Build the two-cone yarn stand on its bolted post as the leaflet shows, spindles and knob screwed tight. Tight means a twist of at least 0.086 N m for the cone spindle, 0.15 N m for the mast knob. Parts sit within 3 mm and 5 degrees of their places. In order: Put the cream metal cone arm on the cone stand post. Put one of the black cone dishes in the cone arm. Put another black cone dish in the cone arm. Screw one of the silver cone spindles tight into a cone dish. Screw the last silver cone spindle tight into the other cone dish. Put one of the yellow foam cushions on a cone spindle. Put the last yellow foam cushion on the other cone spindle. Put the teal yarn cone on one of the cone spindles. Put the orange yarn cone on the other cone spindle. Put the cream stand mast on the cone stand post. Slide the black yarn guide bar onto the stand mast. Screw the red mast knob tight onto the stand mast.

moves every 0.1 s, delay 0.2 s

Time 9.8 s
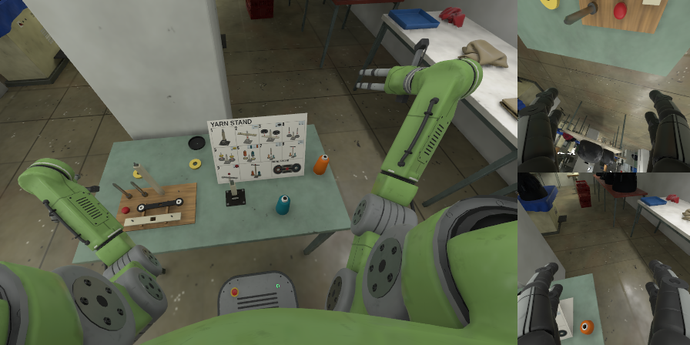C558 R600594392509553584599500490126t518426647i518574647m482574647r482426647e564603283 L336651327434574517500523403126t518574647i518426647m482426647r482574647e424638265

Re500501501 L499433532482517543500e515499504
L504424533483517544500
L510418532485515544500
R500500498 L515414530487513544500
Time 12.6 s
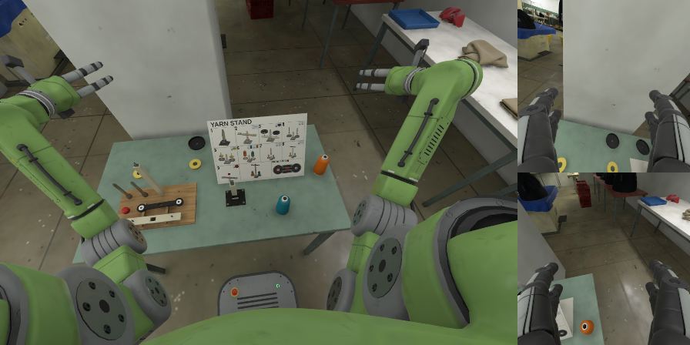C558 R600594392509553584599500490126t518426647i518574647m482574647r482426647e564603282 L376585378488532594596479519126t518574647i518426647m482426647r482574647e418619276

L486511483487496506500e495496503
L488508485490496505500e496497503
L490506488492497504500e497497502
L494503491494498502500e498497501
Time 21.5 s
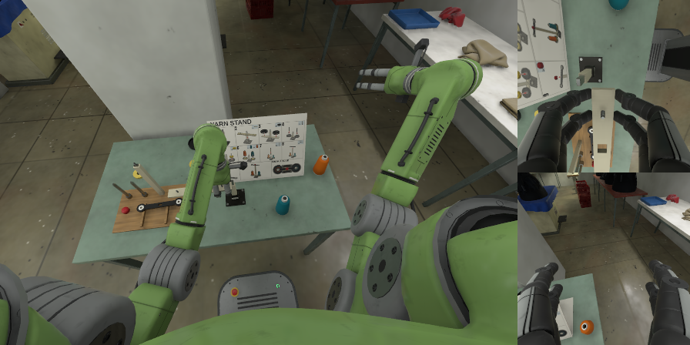C558 R599594392509553584599500490126t518426647i518574647m482574647r482426647e563603282 L472660337500600501510501401027t518520646i518478646m482478646r482521646e453618262

L542504508
L532509506
L520513503501499500500
L509513501
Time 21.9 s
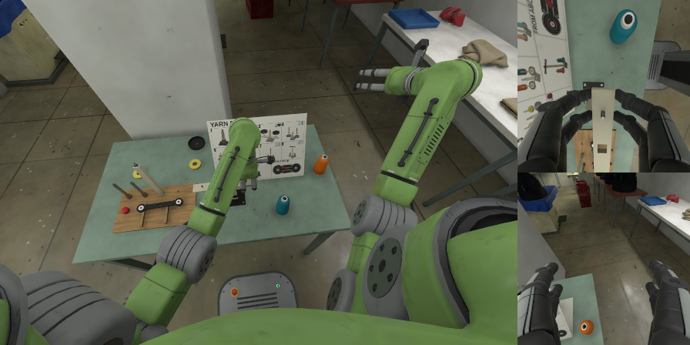C558 R599594392509553584599500490126t518426647i518574647m482574647r482426647e563603282 L492661341500600500510500401027t518520646i518478646m482478646r482521646e461614271

L502509499
L499504499
hold
hold
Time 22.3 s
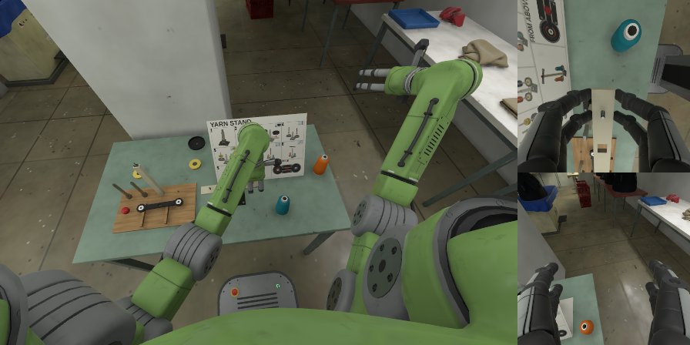C558 R599594392509553584599500490126t518426647i518574647m482574647r482426647e563603282 L496666341500600501511501401027t518520646i518478646m482478646r482521646e463616272

hold
hold
Li500516495m500515495
L498499498
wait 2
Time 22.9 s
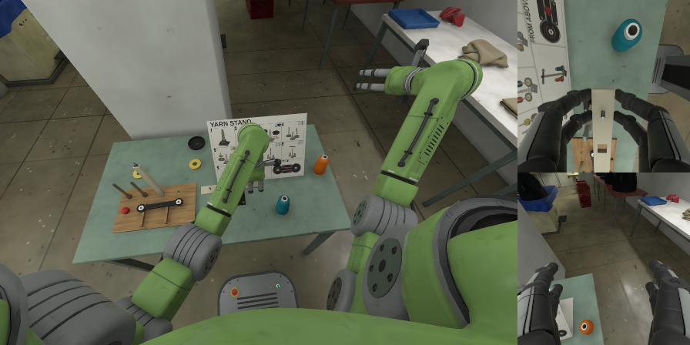C558 R599594392509553584599500490126t518426647i518574647m482574647r482426647e563603282 L496666342500600501511501401027t518520646i518478646m482478646r482521646e463616272

hold
L498499505
L497499512
L497500516500501501500
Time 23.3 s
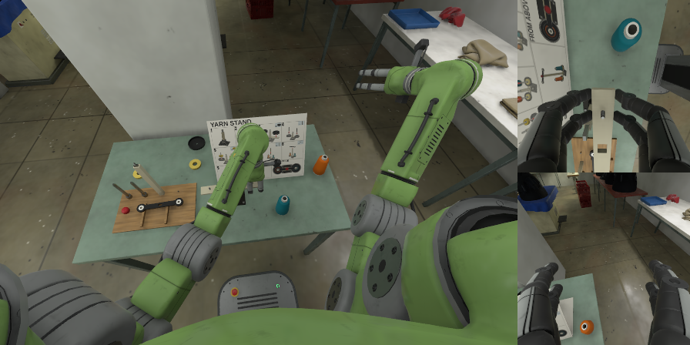C558 R599594392509553584599500490126t518426647i518574647m482574647r482426647e563603282 L496666342500600501511501401027t518520646i518478646m482478646r482521646e463617272

L497502517500501502500
L498508513500500502500
L499513507500500502500
L499515502
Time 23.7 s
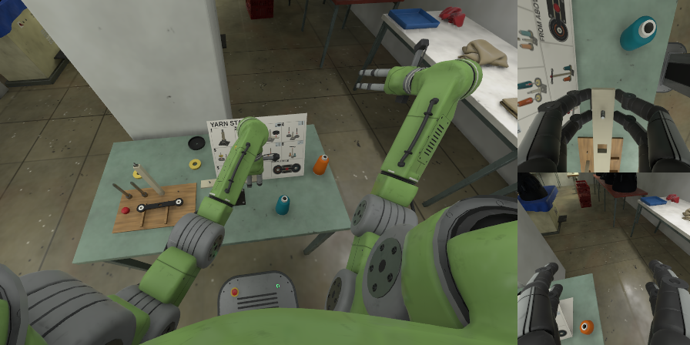C558 R599594392509553584599500490126t518426647i518574647m482574647r482426647e563603282 L495667349498600500510500401027t518520646i518478646m482478646r482521646e465615278

L499513499501500502500
L499511498
L499507499
L500503499
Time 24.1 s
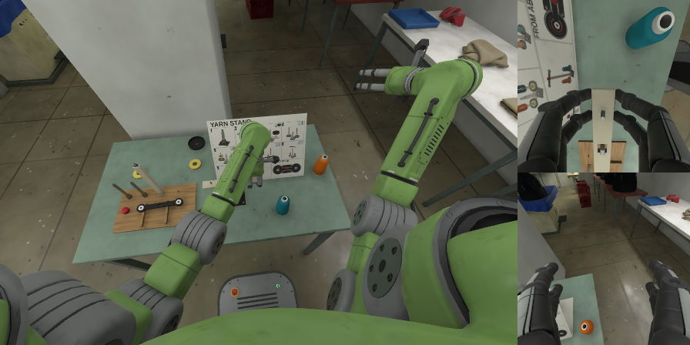C558 R599594392509553584599500490126t518426647i518574647m482574647r482426647e563603282 L495674350496600500510500401027t518520646i518478646m482478646r482521646e466617280

hold
hold
hold
L498501498
L498503498
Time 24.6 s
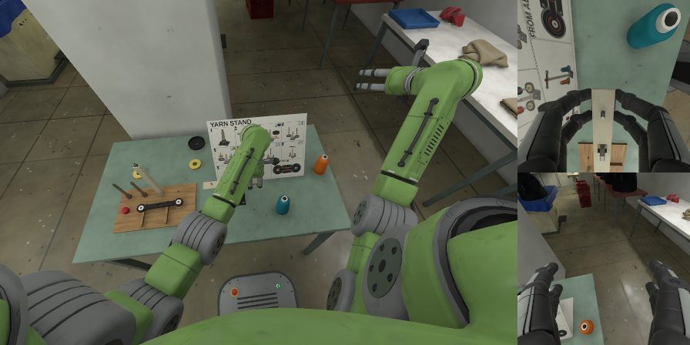C558 R599594392509553584599500490126t518426647i518574647m482574647r482426647e563603282 L495675350496600500510501401027t518520646i518478646m482478646r482521646e466618279

L499504498500500500500
L499505499
L499507499
L499509499
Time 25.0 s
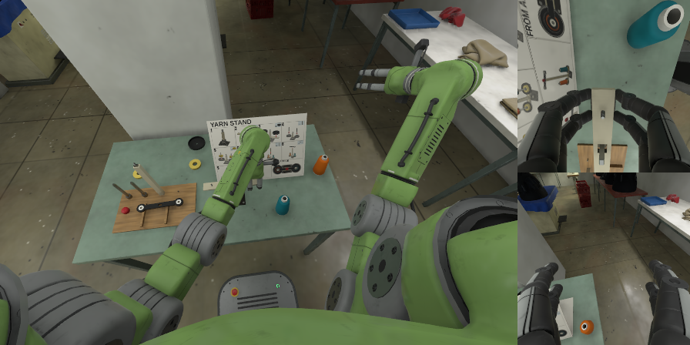C558 R599594392509553584599500490126t518426647i518574647m482574647r482426647e563603282 L495677350496600500510501401027t518520646i518478646m482478646r482521646e466618279

L499514499
L499519499
L499522498
Re500499501 L499523498e500512500
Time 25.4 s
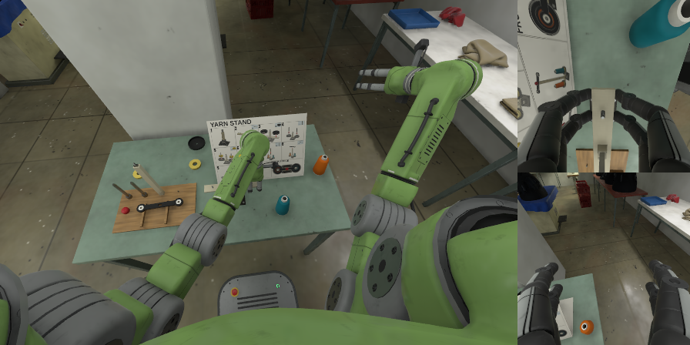C558 R599594392509553584599500490126t518426647i518574647m482574647r482426647e563603282 L495683350496600500510500401027t518520646i518478646m482478646r482521646e465620279

L499521499
L499517499
L499513499
R499499498 L499511498
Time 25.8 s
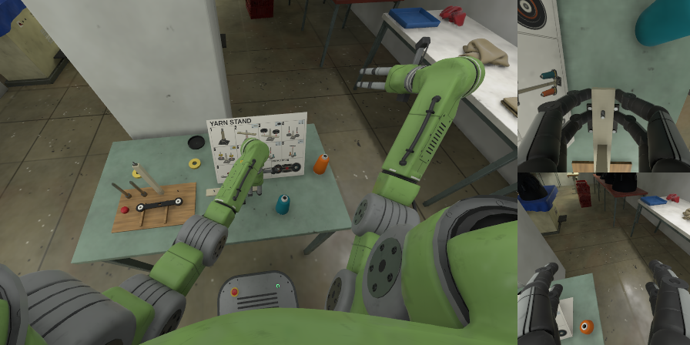C558 R599593392509553584599500490126t518426647i518574647m482574647r482426647e563602282 L495691350496600500510500401027t518520646i518478646m482478646r482521646e466623279

L499507499
L499505499
L499502499
hold
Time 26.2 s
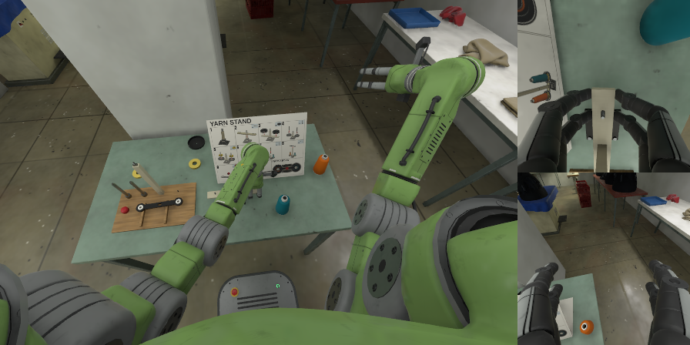C558 R599593392509553584599500490126t518426647i518574647m482574647r482426647e563602282 L495696350496600500510500401027t518520646i518478646m482478646r482521646e466624280

hold
L499499499
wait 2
L499499499t500492498i500513496m500512496r500490497
Lt500497499i500504499m500504499r500497499
Lt500501500i500499500m500499500r500501500
Lt500501500i500499500m500499500r500501500
Lt500501500i500498500m500498500r500501500
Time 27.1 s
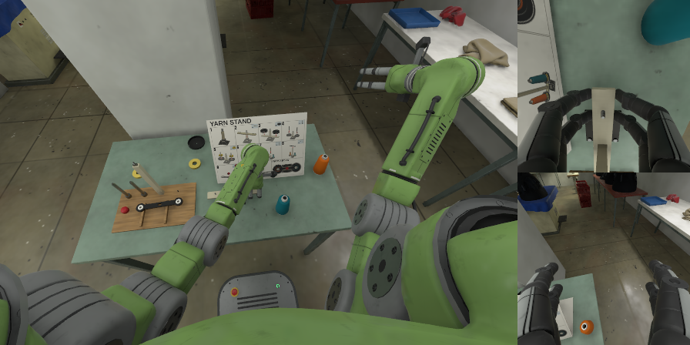C558 R599593392509553584599500490126t518426647i518574647m482574647r482426647e563602282 L495697350496600500510501401030t518522647i518476647m482476646r482522646e466624280

L499498499t500502500i500498500m500498500r500502500
L499490499t500506500i500495500m500495500r500505500
L499480499500500499500t500512500i500490500m500489500r500511500
L498468500501498497500t500515500i500485500m500485500r500516500
L494461500501494495500t500517500i500483500m500482500r500518500
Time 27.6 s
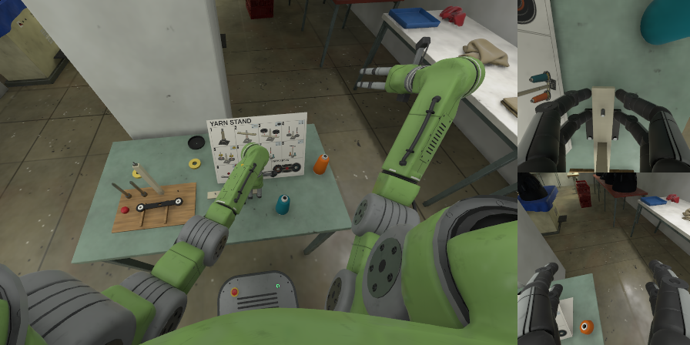C558 R599593392509553584599500490126t518426647i518574647m482574647r482426647e563602282 L494695350496600500510501401035t518525647i518474647m482474647r482525646e466624280

L487461502502487490500t500517500i500482500m500482500r500519500
L481465505503480485500t500517500i500482500m500482500r500519500
L477470506505476483500t500517500i500482500m500482500r500518500
L477473506507474482500t500512500i500487500r500513500
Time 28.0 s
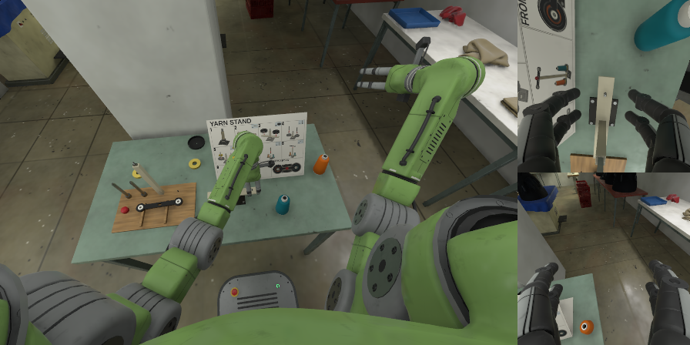C558 R599593392509553584599500490126t518426647i518574647m482574647r482426647e563602282 L491678352508600504524502403080t518548647i518452647m482452647r482548647e459621275

L477475506509474483500t500508499
L477477506511474484500
L478478505513474485500t500501500
L478479505515473486500
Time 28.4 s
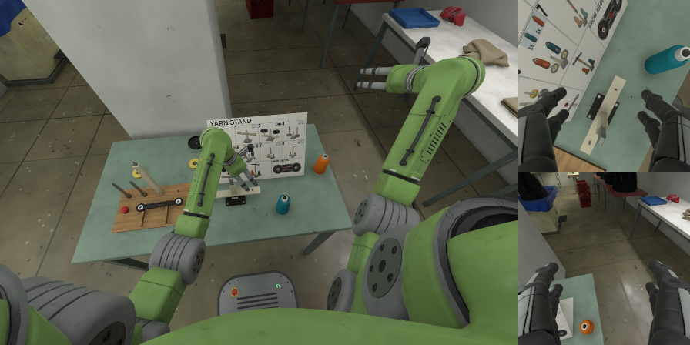C558 R599593392509553584599500490126t518426647i518574647m482574647r482426647e564602282 L484668355526595519555501417110t519563647i518437647m482437647r482563647e453622268

L478479506516473487500
R499497499 L479481506517474489500
R499489499 L480482506519474492500
R499481499 L480482505519474493500
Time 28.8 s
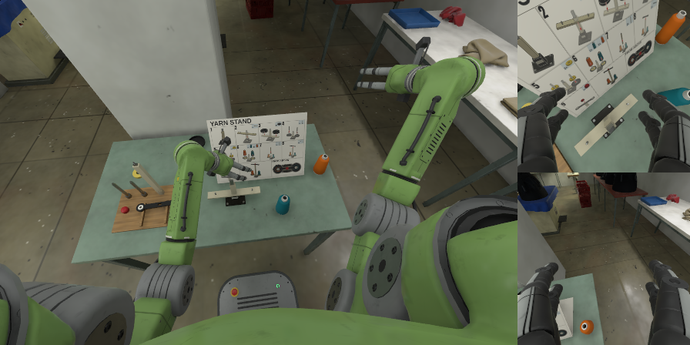C558 R599593392509553584599500490126t518426647i518574647m482574647r482426647e563602282 L475658359532581549583500445112t519564647i518437647m482437647r482563647e449626253

R499474499 L482483504518476495500
R499473498 L485486504516479497500
R499475499 L489489504513484499500
R500480499 L491492502510488500500
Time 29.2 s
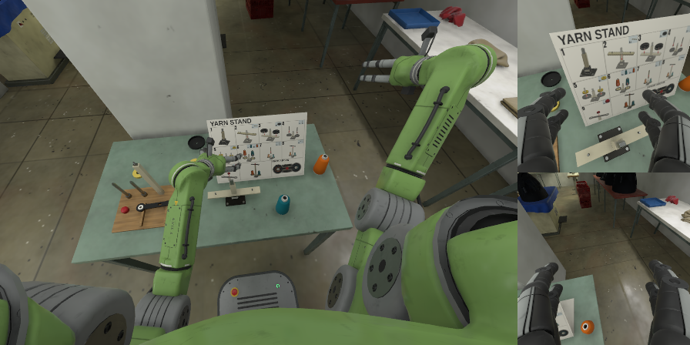C558 R599584392509553584599500490126t518426647i518574647m482574647r482426647e565596285 L465649363513559579599500483112t519564647i518436647m482437647r482563647e448630238

R499489499 L495496501506493500500
hold
hold
hold
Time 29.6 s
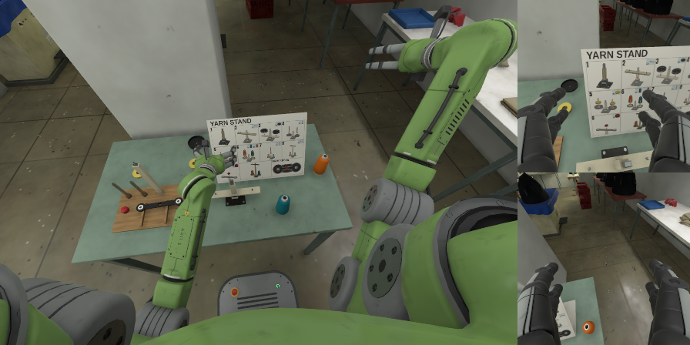C558 R599578392509553584599500490126t518426647i518574647m482574647r482426647e566593286 L462646364502550587600500498112t519564647i518436647m482437647r482563647e447631235

hold
hold
R498499498
hold
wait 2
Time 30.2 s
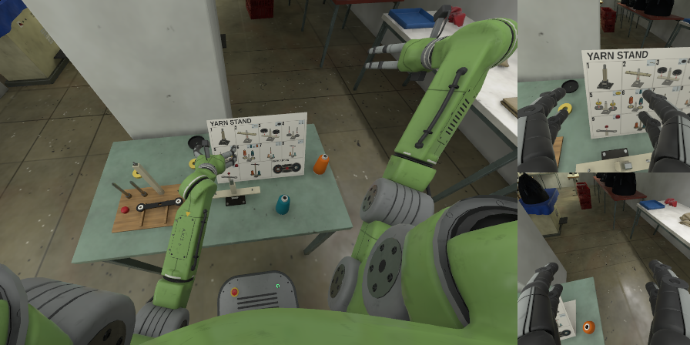C558 R599578392509553584599500490126t518426647i518574647m482574647r482426647e565593286 L462646364502549587600500498112t519564647i518436647m482437647r482563647e447631235

B502503500
B509510500
B518521500
L495501501 B527531500
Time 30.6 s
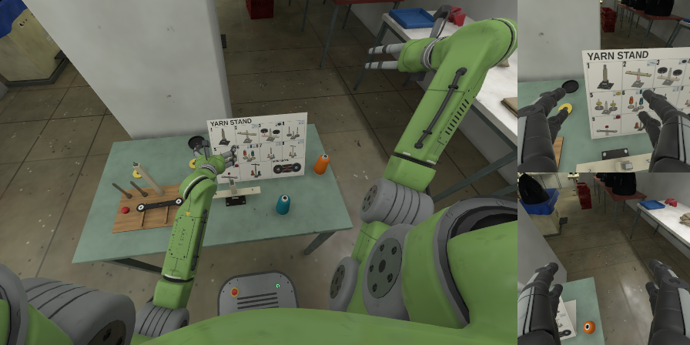C558 R599578392508553585599500490126t518426647i518574647m482574647r482426647e564593288 L461646365501549587600501498112t519564647i518436647m482437647r482563647e446632237

B534539500
B538544500
B539546500
B538544500
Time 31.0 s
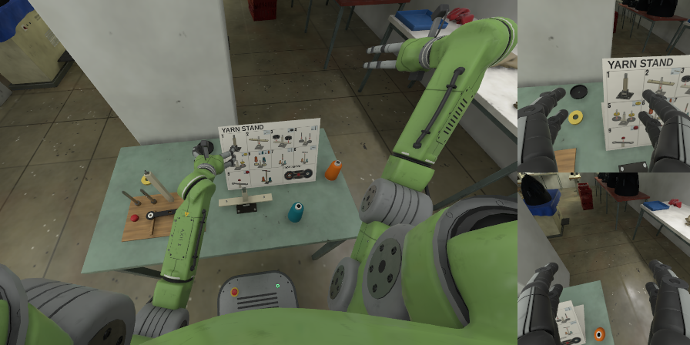C558 R598578392508553585599500490126t518426647i518574647m482574647r482426647e567593285 L461646365501549587600500498112t519564647i518436647m482437647r482563647e449631234

B534539500
B527531500
B519522500
B510512500
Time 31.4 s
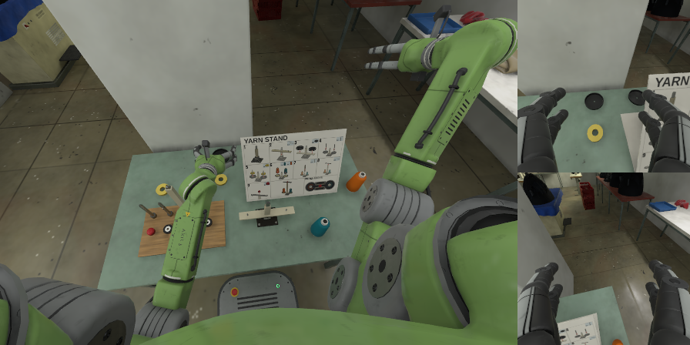C558 R600578392509553584599500490126t518426647i518574647m482574647r482426647e567593285 L463646363502549587600500498112t519564647i518436647m482437647r482563647e449631234

hold
hold
hold
hold
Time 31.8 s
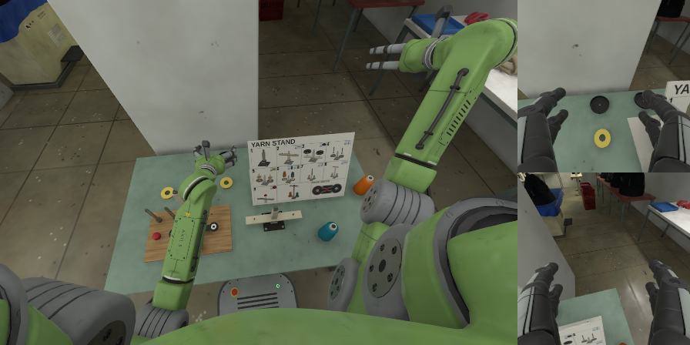C558 R600578391509553584599500490126t518426647i518574647m482574647r482426647e567593285 L463646363502549587600500498112t519564647i518436647m482437647r482563647e448631234

L498501502500500500500
hold
hold
hold
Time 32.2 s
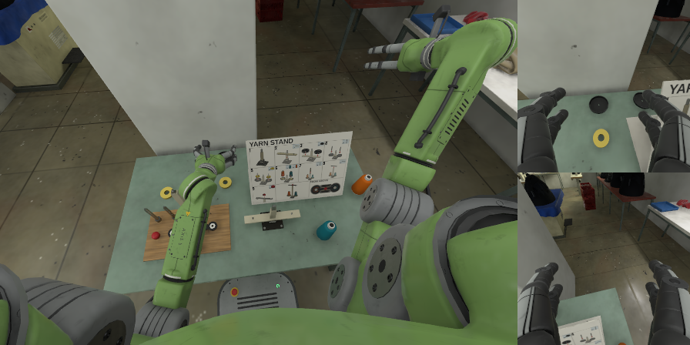C558 R599578392509553584599500490126t518426647i518574647m482574647r482426647e565593287 L462646365502549587600501498112t519564647i518436647m482437647r482563647e447631236

hold
hold
R499501499 L500501499
R498506500e500506501 L499506500e500506501
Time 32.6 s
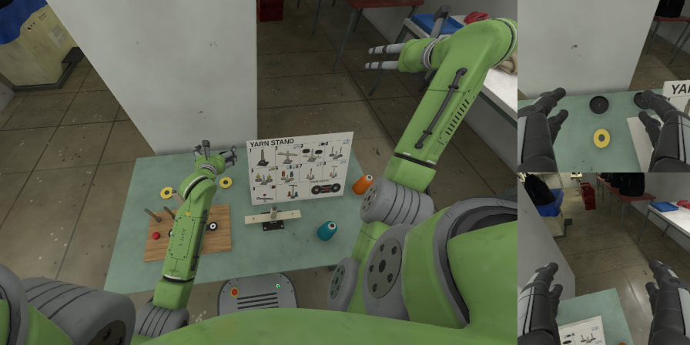C558 R599578392509553584599500490126t518426647i518574647m482574647r482426647e565593286 L462646364502549587600500498112t519564647i518436647m482437647r482563647e447631235

R498511500e500513501 L499512500e500513501
R499517499e500518501 L499518499e500519500
R500521498e500521499 L499522499e500521500
R500525498e499524499 L499525498e500522499
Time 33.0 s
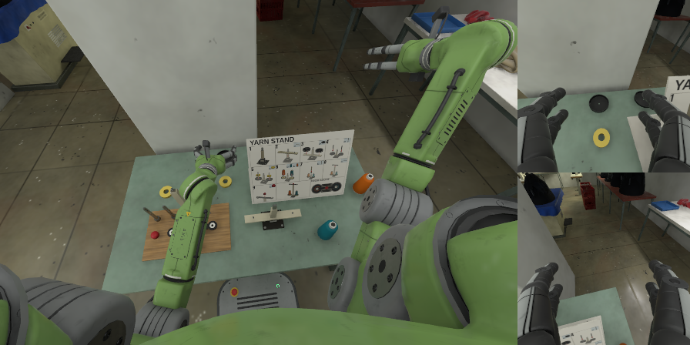C558 R599578392509553584599500490126t518426647i518574647m482574647r482426647e565592286 L462646364502549587600500498112t519564647i518436647m482437647r482563647e447631235

R500523498e500523500 L500524498e500522500
R499522499e500523500 L500522499e500522500
R499521499e500522500 L499521499e500522501
R499520499e500521500 L499520499e500522501
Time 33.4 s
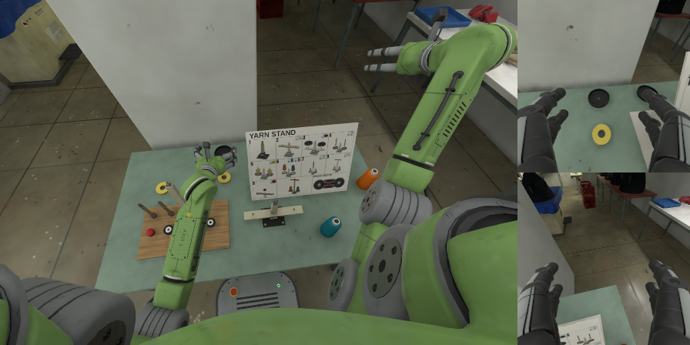C558 R599580392509553584599500490126t518426647i518574647m482574647r482426647e565594286 L462648364502549587600501498112t519564647i518436647m482437647r482563647e447632235

R499519498e500521501 L499520499e500522501
R499521498e500522500 L500522499e500522501
R499521499e500522500 L500522499e500522501
R499521499e500522501 L499521499e500522501
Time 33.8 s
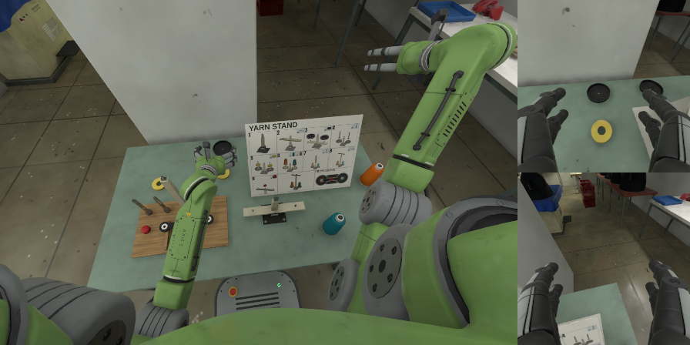C558 R599579392509553584599500490126t518426647i518574647m482574647r482426647e565593286 L462647364502549587600500498112t519564647i518436647m482437647r482563647e447630235

R499520499e500522501 L499520499e500522501
R500521499e500522500 L499521499e500522501
R500520498e500521500 L500521499e500521501
R499519498e500521500 L500520499e500521501
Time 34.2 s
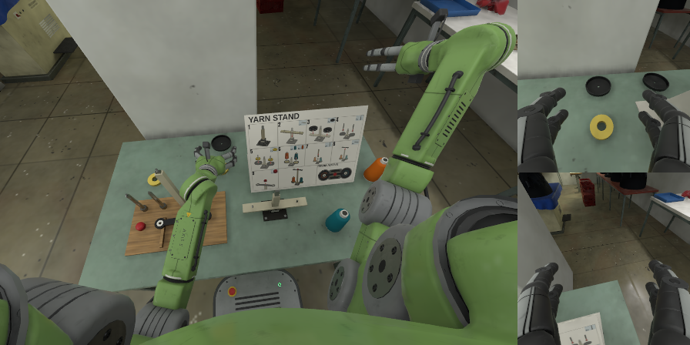C558 R599579392509553584599500490126t518426647i518574647m482574647r482426647e565593286 L462648364502549587600500498112t519564647i518436647m482437647r482563647e447631235

R499516499e501519502 L500516499e500520501
R499510499e501514503 L499510499e500516502
L499504499
hold
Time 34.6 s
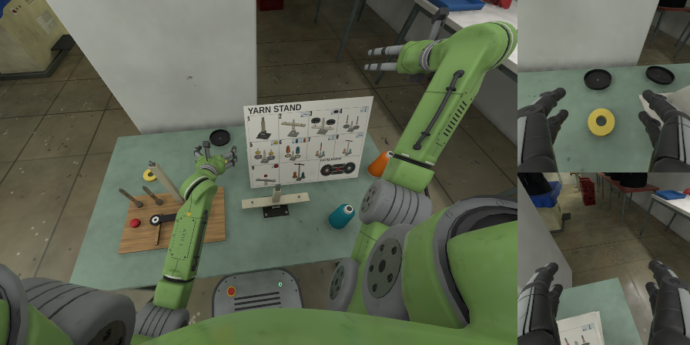C558 R599579392509553584599500490126t518426647i518574647m482574647r482426647e565593286 L462647364502549587600500498112t519564647i518436647m482437647r482563647e447631235

hold
hold
hold
L504499506500501500500
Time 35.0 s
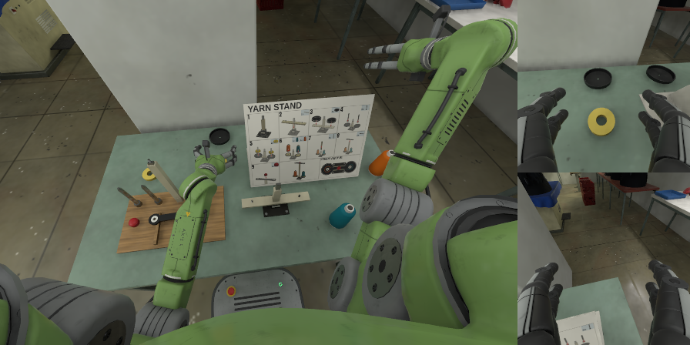C558 R599578392509553584599500490126t518426647i518574647m482574647r482426647e565593287 L462646364502549587600500498112t519564647i518436647m482437647r482563647e447632236

R499500499 L508498514500503500500
L513497521500507500500
L516496524499511500500
L519495526499513500500
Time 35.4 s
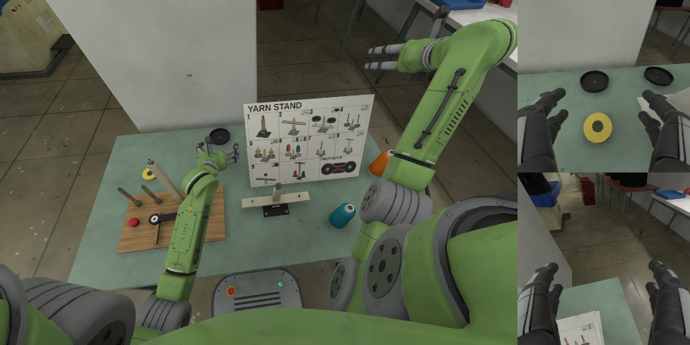C558 R599578392509553584599500490126t518426647i518574647m482574647r482426647e565594287 L466646370506549587600501493112t519564647i518436647m482437647r482563647e448632242

L520496526500515500500
L520497525500516500500
L520497524499516499500
L520496523499517499500
